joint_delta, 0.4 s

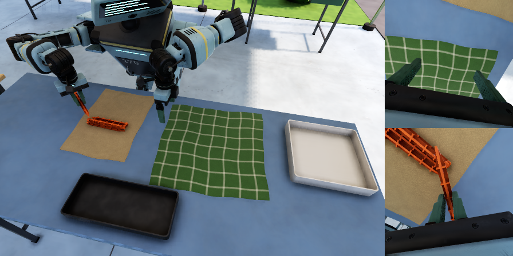R joints 131 31 -82 105 100 -100 23, 484 -116 86, 0 0 -100, 78 -63 0, 16. L joints 0 136 42 105 126 -80 -49, 482 287 149, 0 1 -100, -100 0 0, 110. Torso joints 316. Base. Camera 1051 514 750, -63 -14 -76, -24 97 3

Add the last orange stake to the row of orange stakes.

R487329500381473508201494 L499501500500500501501500 B500500500
